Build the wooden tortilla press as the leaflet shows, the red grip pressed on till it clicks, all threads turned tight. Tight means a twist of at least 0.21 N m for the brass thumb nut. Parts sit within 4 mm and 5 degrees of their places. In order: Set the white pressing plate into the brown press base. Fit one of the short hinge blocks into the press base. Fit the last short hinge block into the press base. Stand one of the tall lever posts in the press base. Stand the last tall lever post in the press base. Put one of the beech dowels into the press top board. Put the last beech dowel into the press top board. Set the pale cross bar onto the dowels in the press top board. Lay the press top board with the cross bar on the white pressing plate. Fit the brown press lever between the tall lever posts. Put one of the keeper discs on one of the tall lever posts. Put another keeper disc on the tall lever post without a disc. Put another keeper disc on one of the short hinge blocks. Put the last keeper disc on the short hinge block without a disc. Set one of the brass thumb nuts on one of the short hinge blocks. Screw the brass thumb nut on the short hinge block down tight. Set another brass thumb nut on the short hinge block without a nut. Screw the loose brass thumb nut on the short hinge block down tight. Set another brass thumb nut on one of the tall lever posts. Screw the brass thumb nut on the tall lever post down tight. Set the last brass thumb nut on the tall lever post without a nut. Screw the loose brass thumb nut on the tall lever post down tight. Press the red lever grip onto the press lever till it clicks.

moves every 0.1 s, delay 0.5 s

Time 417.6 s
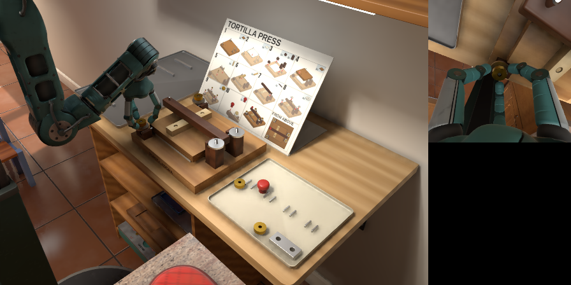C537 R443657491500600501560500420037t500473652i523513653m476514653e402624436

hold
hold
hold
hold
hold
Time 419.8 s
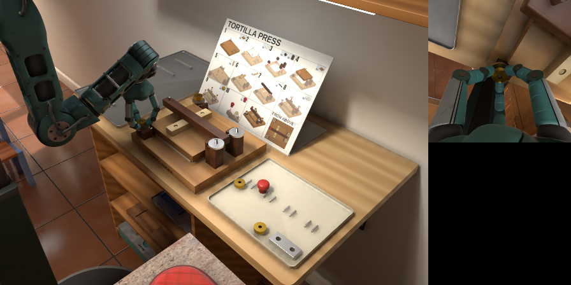C537 R443659491500600500560500420022t500481652i517510652m482510652e401624435

R500500498500532500500t500522487i471483479m529483480
R500500498500537500500t500525486i468482476m532482477
R499500498500539499500t500526485i467481474m533481476
R499500498500538499500
R500500498501535499500i466481474
R500500498501529499500
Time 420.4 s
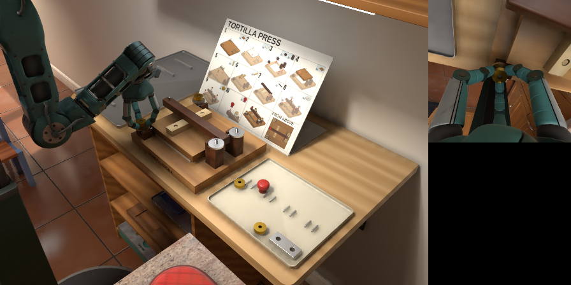C537 R443659491500600500540500409022t500481652i517510652m483510652e399624434

R500500497500522500500
R499500497500514500500
R498500498500508500500
hold
hold
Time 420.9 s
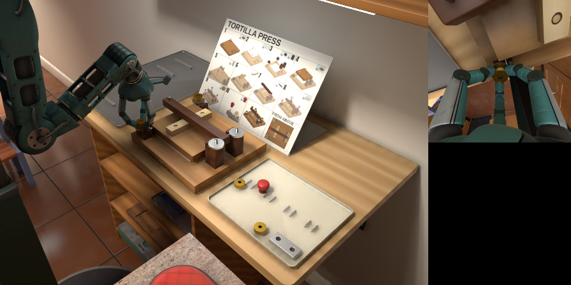C537 R443659491500600500478500402022t500482651i517510652m483510652e392623427

Rt500520489i473485481m529484481
Rt500508497i489494495m512493495
Rt500499500i501500500m500500501
Rt500499500m499500500
Rt500498499i501501499m499501499
